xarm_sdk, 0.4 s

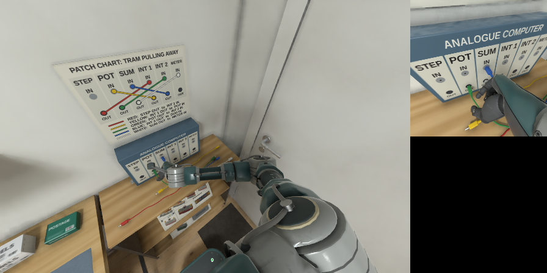R 522 -23 94, 25 54 -80, 83 -55 -11, 9, tips 15 30 124, 15 64 126, 6 44 74, -10 40 66, -21 39 60. Base. Camera 105 -29 735, 59 -38 -71, -54 -84 0
arm.set_servo_cartesian([521.8, -23.0, 94.3, -172.1, -35.8, 51.8])
arm.set_gripper_position(82)
arm.move_thumb(15.2, 29.6, 124.2)
arm.move_index(15.0, 64.2, 125.6)
arm.move_middle(6.0, 43.6, 74.2)
arm.move_ring(-9.8, 40.3, 66.1)
arm.move_little(-21.5, 39.2, 59.5)
base.move(0.0, 0.0, 0.0)

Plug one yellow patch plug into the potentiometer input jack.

arm.set_servo_cartesian([512.2, -23.9, 90.7, -175.6, -35.2, 70.5])
arm.set_gripper_position(84)
arm.move_thumb(14.9, 29.4, 124.9)
arm.move_index(14.9, 64.7, 124.9)
arm.move_middle(5.7, 44.1, 74.1)
arm.move_ring(-9.9, 40.2, 65.5)
arm.move_little(-21.3, 39.5, 59.6)
base.move(0.0, -0.1, 0.0)
